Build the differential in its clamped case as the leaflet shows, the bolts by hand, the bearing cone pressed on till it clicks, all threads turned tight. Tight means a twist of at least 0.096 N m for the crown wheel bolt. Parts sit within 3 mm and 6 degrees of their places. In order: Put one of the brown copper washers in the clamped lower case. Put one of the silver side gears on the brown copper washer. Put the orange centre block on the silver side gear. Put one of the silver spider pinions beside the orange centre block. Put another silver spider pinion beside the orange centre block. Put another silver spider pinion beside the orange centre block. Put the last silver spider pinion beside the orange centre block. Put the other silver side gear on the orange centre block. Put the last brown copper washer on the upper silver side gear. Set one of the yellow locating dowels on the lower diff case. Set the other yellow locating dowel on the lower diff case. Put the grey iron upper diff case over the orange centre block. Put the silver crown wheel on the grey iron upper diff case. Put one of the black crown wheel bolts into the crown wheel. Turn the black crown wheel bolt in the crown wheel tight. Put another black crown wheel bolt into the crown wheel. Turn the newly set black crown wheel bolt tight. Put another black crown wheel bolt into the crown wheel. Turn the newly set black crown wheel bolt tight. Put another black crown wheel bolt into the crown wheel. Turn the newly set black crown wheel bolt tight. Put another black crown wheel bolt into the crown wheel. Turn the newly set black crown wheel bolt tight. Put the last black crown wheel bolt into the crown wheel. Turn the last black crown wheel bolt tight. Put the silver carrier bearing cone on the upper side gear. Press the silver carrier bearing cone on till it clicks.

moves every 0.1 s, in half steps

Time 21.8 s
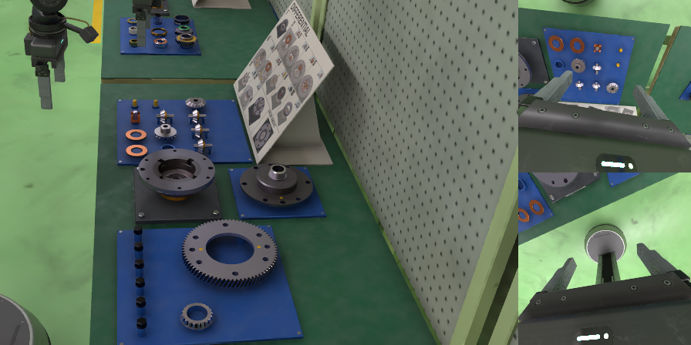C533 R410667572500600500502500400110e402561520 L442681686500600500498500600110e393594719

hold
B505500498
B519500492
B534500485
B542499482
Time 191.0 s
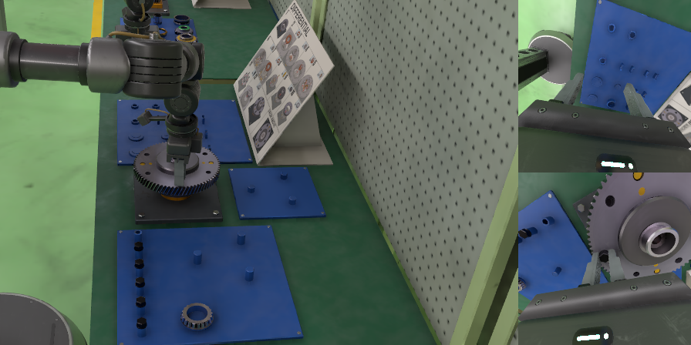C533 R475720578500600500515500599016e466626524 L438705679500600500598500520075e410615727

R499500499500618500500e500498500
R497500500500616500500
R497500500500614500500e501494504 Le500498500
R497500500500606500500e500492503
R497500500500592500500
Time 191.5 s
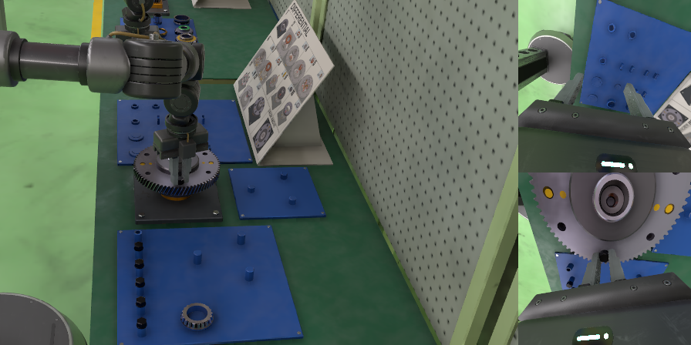C533 R475720578500600500592500540016e466625524 L438705678500600500598500520075e410614727

R499500499500580500500
R499500499500572500500e500496503 Le500502500
R499500499500562500500
R500500500500548500500
R499500501500528500500
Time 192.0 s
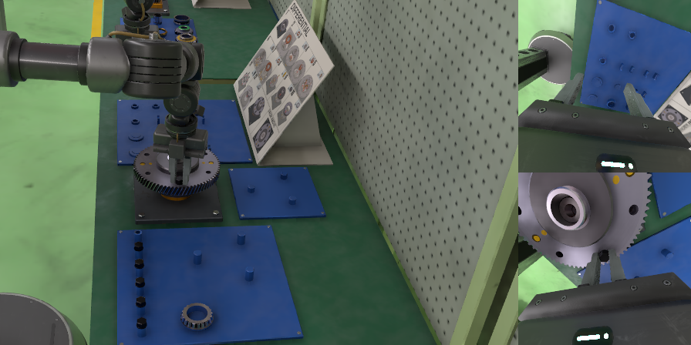C533 R475720578500600500599500483017e466626524 L438705679500600500598500520075e410614727

R500500500500512500500
hold
hold
R500500500500502500510
R500500500500502500509
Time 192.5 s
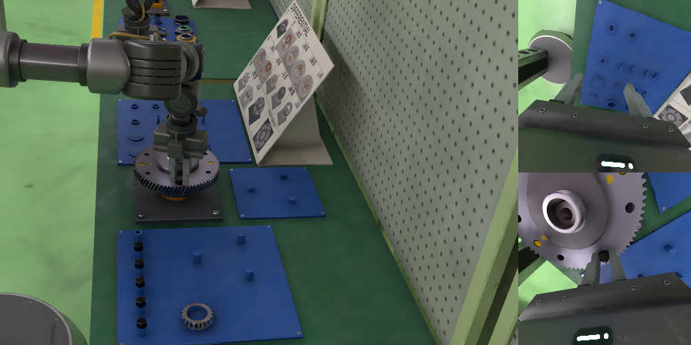C533 R475720578500600500598500479019e466626524 L438705679500600500598500520075e410614727

hold
hold
hold
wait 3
R499474499e499478499
R497450497500498500500e497456497
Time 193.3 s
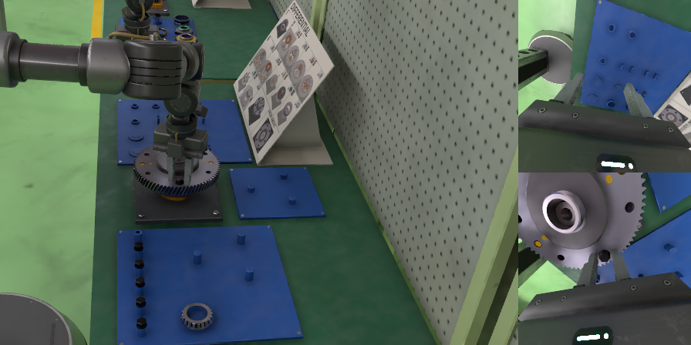C533 R475719578500600500598500478026e466625524 L438705678500600500598500520075e410614727

R494434487500482500500e494430487
R486438472500462500500e490426474
R481458458500442500500e491448460
R477486448501430501503e491472454
R478500442499424501500
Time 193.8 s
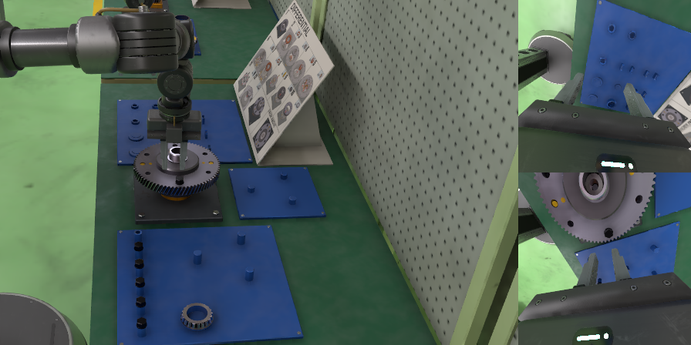C533 R472707570500600500599500515026e464611516 L438705679500600500598500520075e410614727

R478502442499422501500
R475500445500422500500
R475500445500422500500
R475502445500424500500
R476504446499422501500e487494455
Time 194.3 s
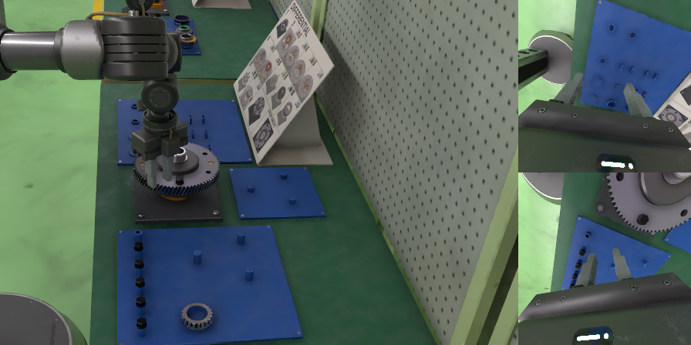C533 R465707556501600500567500575029e461609502 L438705679500600500598500520075e410614727

R479510449499422501500e487492458
R480516454500424500503
R481524458500424500500
R482530462500422500500
R486538464500422500500
